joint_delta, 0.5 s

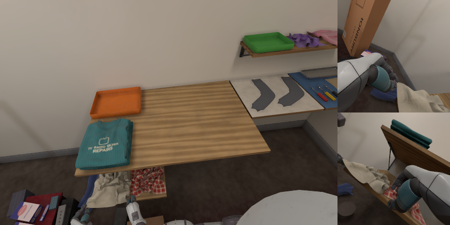R joints 54 4 -68 82 -52 -75 88, 692 162 532, 57 -11 -81, 80 -13 58, 36, tips 21 30 153, 30 86 155, 6 86 155. L joints 45 11 10 63 15 -5 67, 861 434 483, 82 -39 -43, -44 -90 -2, 0, tips 21 -51 153, 31 -62 155, 10 -60 154. Torso joints 345. Base. Camera 249 92 1660, 63 -32 -71, -51 -86 -6

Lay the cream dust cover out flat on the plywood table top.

R500500500500500500500501t500500500 L472491528608448375468501t506462481i497527487m497512493 B500500500
